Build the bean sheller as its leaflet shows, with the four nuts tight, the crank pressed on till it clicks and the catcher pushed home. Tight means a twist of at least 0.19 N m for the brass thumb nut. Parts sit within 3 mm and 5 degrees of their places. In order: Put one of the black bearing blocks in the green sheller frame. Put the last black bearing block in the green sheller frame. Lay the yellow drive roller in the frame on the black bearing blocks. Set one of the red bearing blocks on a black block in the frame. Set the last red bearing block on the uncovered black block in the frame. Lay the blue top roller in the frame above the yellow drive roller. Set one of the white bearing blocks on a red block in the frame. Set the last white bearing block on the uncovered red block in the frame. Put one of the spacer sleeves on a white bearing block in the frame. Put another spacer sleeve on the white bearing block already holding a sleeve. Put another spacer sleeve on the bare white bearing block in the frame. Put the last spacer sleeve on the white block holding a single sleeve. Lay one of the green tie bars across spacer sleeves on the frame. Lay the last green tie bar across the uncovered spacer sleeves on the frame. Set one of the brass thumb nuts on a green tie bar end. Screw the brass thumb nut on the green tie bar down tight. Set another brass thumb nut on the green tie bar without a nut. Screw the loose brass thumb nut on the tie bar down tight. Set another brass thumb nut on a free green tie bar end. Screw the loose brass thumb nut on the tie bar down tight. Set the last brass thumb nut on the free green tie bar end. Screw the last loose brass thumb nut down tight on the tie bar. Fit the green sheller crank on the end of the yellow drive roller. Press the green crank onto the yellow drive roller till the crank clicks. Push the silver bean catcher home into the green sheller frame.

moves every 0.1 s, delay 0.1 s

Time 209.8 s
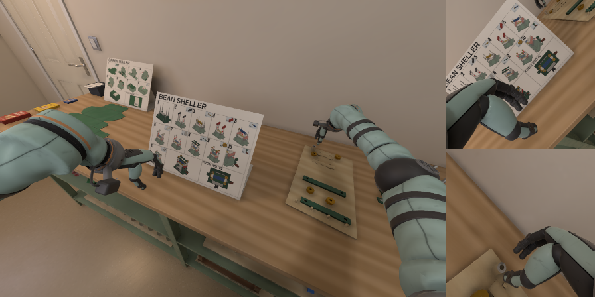C539 R619600398500600500540500592031t513517605i521561605m505561605e600558303 L456576314500600500456500410030t512482605i520439605m505439605e383559261

hold
hold
R498497499
R497497498
hold
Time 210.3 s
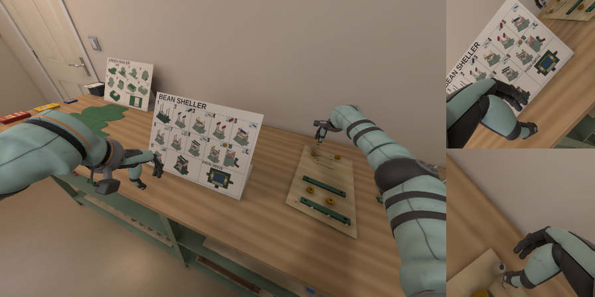C539 R619600398500600500540500592031t513517605i521561605m505561605e600558303 L456576314500600500456500410030t512482605i520439605m505439605e383559261

hold
hold
R499510498500499500500
R498521499
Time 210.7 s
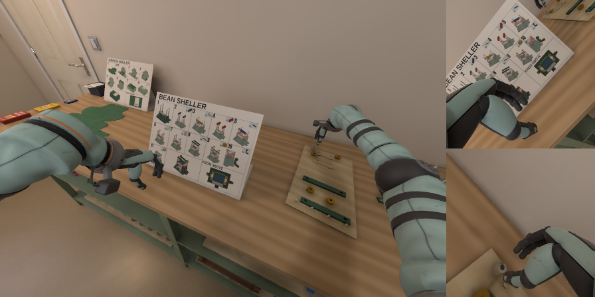C539 R619600398500600500540500592031t513517605i521561605m505561605e600558303 L456576314500600500456500410030t512482605i520439605m505439605e383559261

R499522499 L499499499
R499518498
R499509497500500500500
R499501497
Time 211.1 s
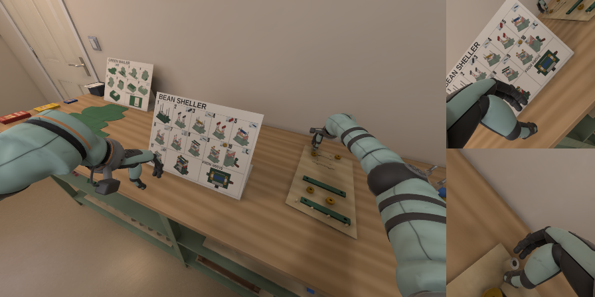C539 R619609398500600500539500592031t513517605i521561605m505561605e599562303 L456576314500600500456500410030t512482605i520439605m505439605e383559261

hold
hold
R498498499
R497498499
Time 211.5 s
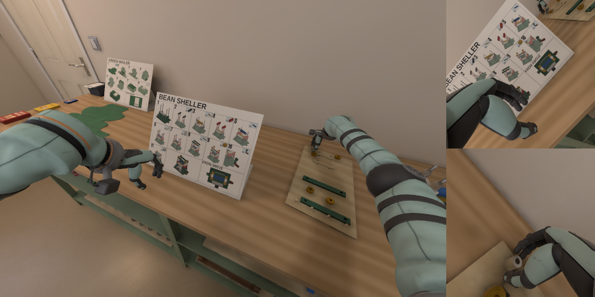C539 R619610398500600500539500592031t513517605i521561605m505561605e599562303 L456576314500600500456500410030t512482605i520439605m505439605e383559261

hold
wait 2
Rt500506500i499495500m500495500
hold
Rt500506500i500495500m500495500
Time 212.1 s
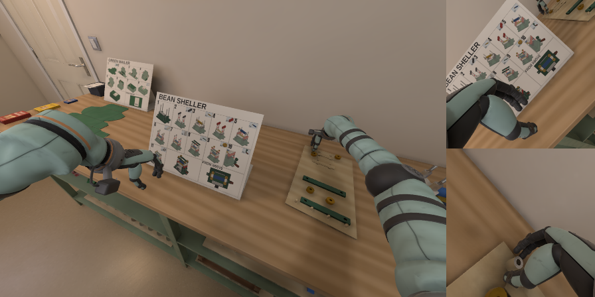C539 R618610398500600500539500592030t513518605i520560605m505561605e598562304 L456576314500600500456500410030t512482605i520439605m505439605e383559261

Rt500506500i500495500m500495500
Ri500495500m500495500
Rt500505500i500495500m500495500
Rt500506500i500495500m500495500
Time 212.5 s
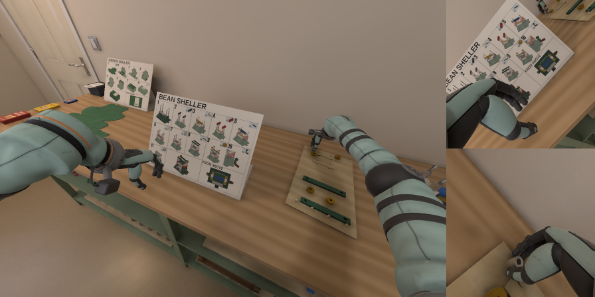C539 R618610398500600500539500592015t513525605i520554605m505554605e598562304 L456576314500600500456500410030t512482605i520439605m505439605e383559261

Rt500501500i500495500m500499500
Rt500503499i500499500m500499500
Rt500508498i499498499m500497499
Rt501512496i499497498m500495498
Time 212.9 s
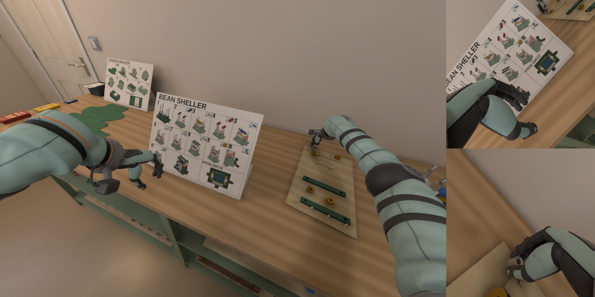C539 R618610398500600500539500592012t513526605i520550606m506552606e598562304 L456576314500600500456500410030t512482605i520439605m505439605e383559261

Rt501511497
R499492498i499495499m499494498
R499482497
R499469497
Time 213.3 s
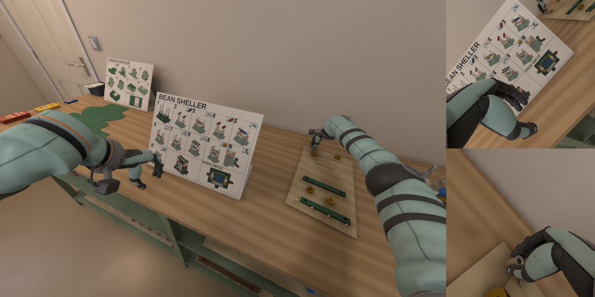C539 R618609398500600500539500592010t513528605i520551605m506552606e598562303 L456576314500600500456500410030t512482605i520439605m505439605e383559261

R499457496500499500500
R496449492500496500500
R494447487500491500500
R492447483500488501500
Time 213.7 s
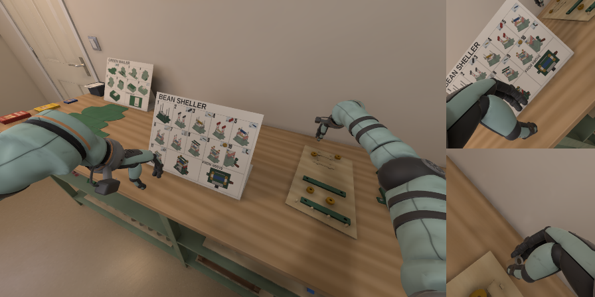C539 R618593397500600500537500593010t513528605i520550606m505552606e602555302 L456576314500600500456500410030t512482605i520439605m505439605e383559261

R491448481500486501500e513479489
R489451478500486500500
R486455472500485500500
R484465469500486500500
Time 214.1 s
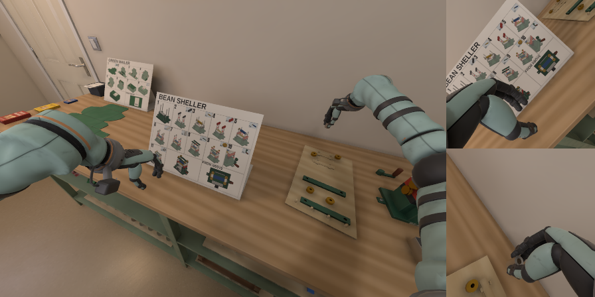C539 R614571390500600500518500598010t513528605i520550606m505551606e609547295 L456576314500600500456500410030t512482605i520439605m505439605e383559261

R484478469499489501500
R488489476499492501500
R494496488
hold
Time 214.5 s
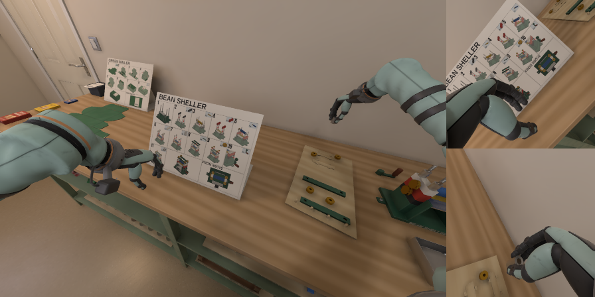C539 R608561378500600500501500600010t513528605i520550606m505551606e617542286 L456576314500600500456500410030t512482605i520439605m505439605e383559261

R499499499
hold
hold
hold
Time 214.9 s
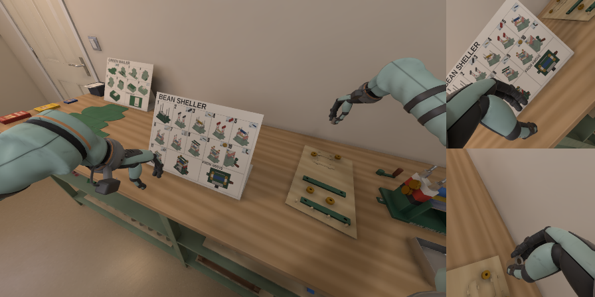C539 R608561378500600500500500600010t513528605i520550606m505551606e617541285 L456576314500600500456500410030t512482605i520439605m505439605e383559261

R500497498
hold
hold
hold
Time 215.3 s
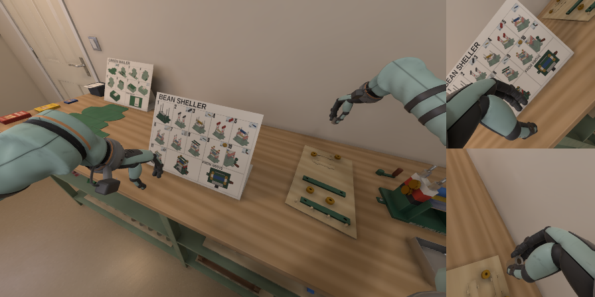C539 R608561378500600500500500600010t513528605i520550606m505551606e617541285 L456576314500600500456500410030t512482605i520439605m505439605e383559261

B499499496
B495495485
Rt500509497i499495498m500494497 B489490469
B484486454
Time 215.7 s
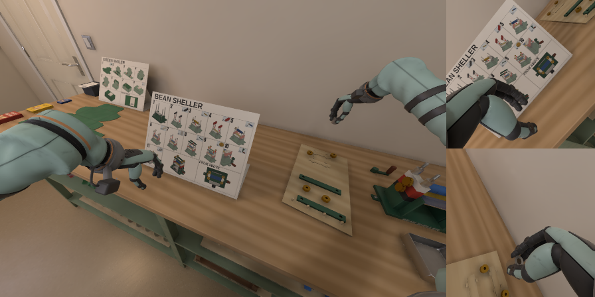C539 R608561377500600499500501600010t513528605i520550606m505551606e617541286 L456577313501600500456500410030t512482605i520439605m505439605e384559259

B480483442
B478481435
B477480432
B478481434
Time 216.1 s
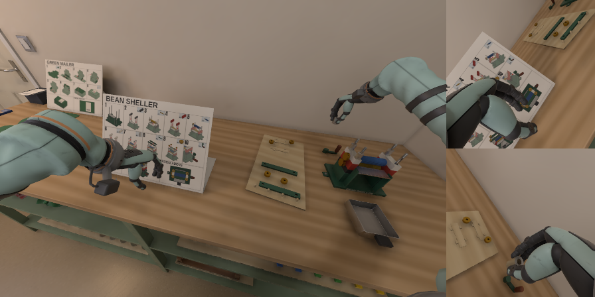C539 R608561377500600500500500600010t513527605i520549605m505551605e614541289 L456576313500600500456500410030t512482605i520439605m505439605e380558258

R497498499 B480483441
B484486452
B488490466
B494495482
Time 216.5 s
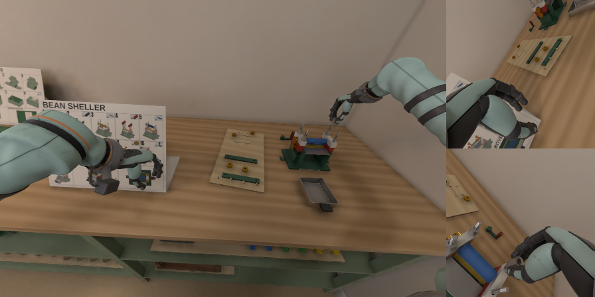C539 R607561378499600500500500600010t513527605i520549605m505551605e614542288 L455576314500600500456500410030t512482605i520439605m505439605e381559260

hold
hold
hold
hold
